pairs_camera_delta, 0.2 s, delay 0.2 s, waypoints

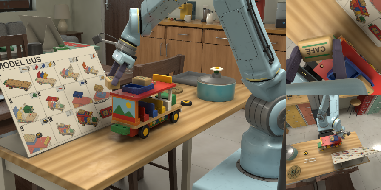R -101 -58 1185, -48 87 12, -30 -28 91, 55. Camera 485, 0 -96 -28

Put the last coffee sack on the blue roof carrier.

position x=+48 y=-13 z=+40 rotation rx=+0.3 ry=-33.3 rz=-10.1 grip=-10
